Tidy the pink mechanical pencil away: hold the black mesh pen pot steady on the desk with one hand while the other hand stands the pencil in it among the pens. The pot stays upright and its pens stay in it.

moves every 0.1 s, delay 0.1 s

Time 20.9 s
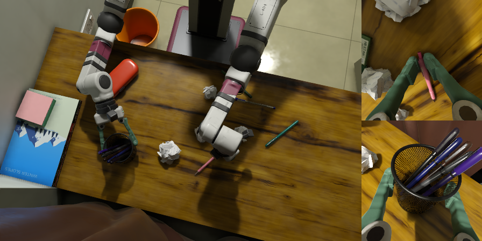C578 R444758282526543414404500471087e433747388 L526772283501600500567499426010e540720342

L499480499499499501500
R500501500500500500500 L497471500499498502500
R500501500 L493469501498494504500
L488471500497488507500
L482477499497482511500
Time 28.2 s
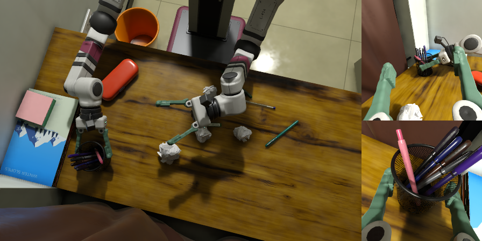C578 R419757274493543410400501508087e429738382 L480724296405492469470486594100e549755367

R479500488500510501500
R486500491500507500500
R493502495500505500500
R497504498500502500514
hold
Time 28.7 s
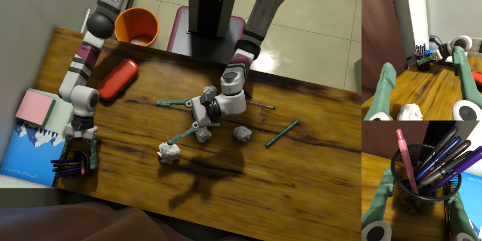C578 R410758269480544412403500522087e430732377 L480724296405492469470486594100e549755367

R500501500
hold
hold
R500501500
hold
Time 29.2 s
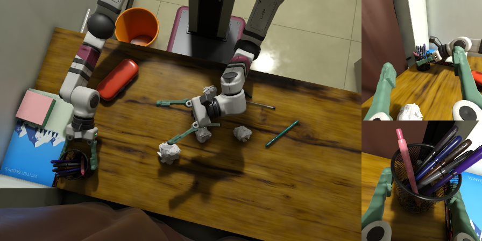C578 R410758269480543412402500522100e430732377 L480724296405492469470486594100e549755367

hold
hold
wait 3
R501498504
R502495508
R503492515
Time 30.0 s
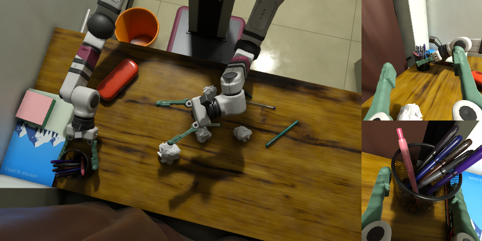C578 R410758270480543412402500522100e429734379 L480724296405492469470486594100e549755367

R504487522
R506479530
R507473536
R508469536
R507469532
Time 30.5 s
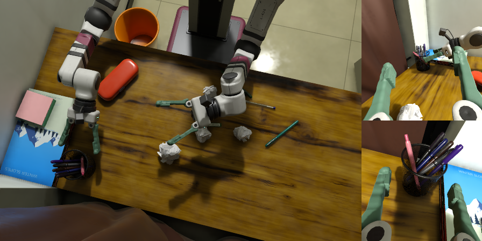C578 R414747285480543412403500522100e422742392 L480724296405492469470486594100e549755367

R506476525
R504485517
R502492509
R501497504
hold
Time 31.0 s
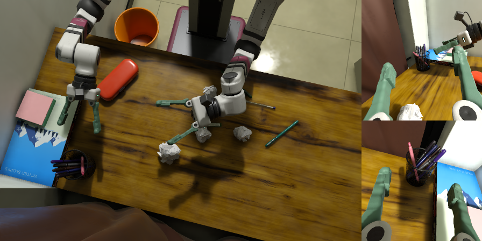C578 R416738296480543412403500522100e417741397 L480724296405492469470486594100e549755367

R500499500
hold
hold
hold
hold
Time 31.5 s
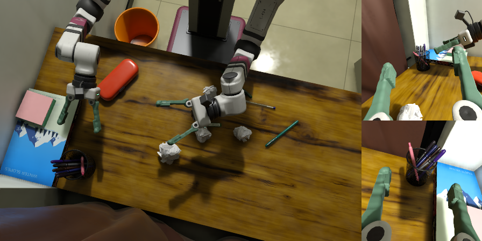C578 R416738296480543412402500522100e417741397 L480724296405492469470486594100e549755367

hold
hold
hold
hold
hold
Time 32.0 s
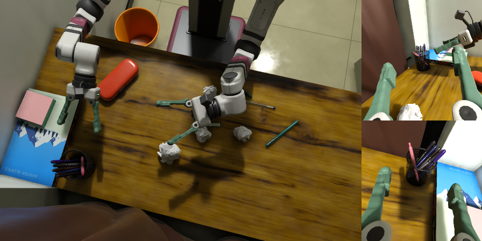C578 R416738296480543412402500522100e417741397 L480724296405492469470486594100e549755367

done
